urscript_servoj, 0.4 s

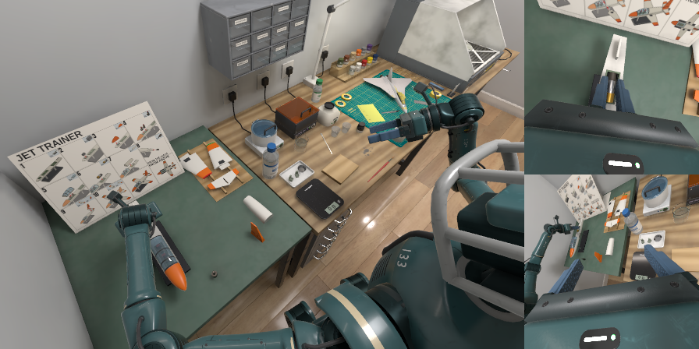R joints 54 42 -11 126 -94 90 37, 429 -145 1109, 48 70 -53, 56 -71 -43, 110. L joints 75 71 -76 75 -106 57 22, 578 547 877, 53 14 -84, 26 -97 0, 15. Torso joints 311. Base. Camera 91 378 1582, 55 -28 -78, -42 -91 2
servoj([0.9476, 0.7312, -0.1978, 2.1924, -1.6470, 1.5634, 0.6543]) # right
rq_move(0) # right
servoj([1.3168, 1.2361, -1.3348, 1.3044, -1.8562, 0.9980, 0.3862]) # left
rq_move(219) # left
set_torso([0.311])
set_base([0.000, 0.000, 0.0000])

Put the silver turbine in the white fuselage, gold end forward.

servoj([1.3195, 1.2325, -1.3331, 1.2973, -1.8498, 1.0072, 0.3796]) # left
rq_move(182) # left
set_base([0.000, 0.000, -0.0001])
